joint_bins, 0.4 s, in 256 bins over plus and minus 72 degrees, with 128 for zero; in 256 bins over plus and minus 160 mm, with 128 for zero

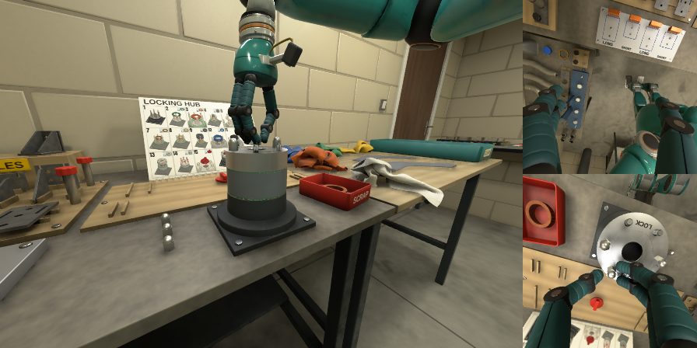R joints 96 83 -58 115 103 -97 -44, 438 -272 1001, 0 0 -100, -18 98 0, 17, tips 0 -18 145, 12 16 146, -12 17 147. L joints 28 135 19 84 -44 114 -72, 339 403 1263, 0 0 -100, 0 -100 0, 126, tips 0 75 145, 12 -74 147, -12 -74 147. Torso joints 431. Base. Head -40 15. Camera 174 -60 1015, 74 -62 -26, -64 -77 0

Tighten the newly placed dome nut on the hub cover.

123 126 136 128 127 124 40 35 128 128 128 128 128 128 128 128 128 128 128 128 128 128 128 128 255 128 128 128 128 128 128 128 128 128 128 128 128 128 128 128
